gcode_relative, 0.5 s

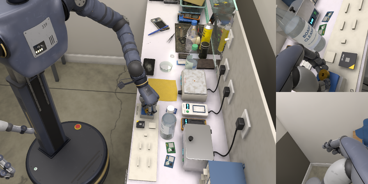R 460 -371 500, 76 36 -54, 45 -89 3, 96, tips 15 -12 123, 21 106 124, 4 106 125, -13 107 122, -28 104 102. L 471 216 57, -1 1 -100, -96 26 1, 16, tips 15 -31 124, 24 -61 125, 6 -63 125, -9 -40 59, -21 -40 54. Base. Camera 896 -499 1097, -38 56 -74, 83 56 1

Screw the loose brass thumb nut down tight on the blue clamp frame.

T2 G91 G1 X-0.4 Y1.4 Z-0.3 A0.1 B-0.4 C-42.9 S1.1
T2 M100 (thumb) 0.8 -0.4 -0.9
T2 M100 (ring) -0.9 -0.9 -1.6
T2 M100 (little) -0.7 -1.8 -2.0
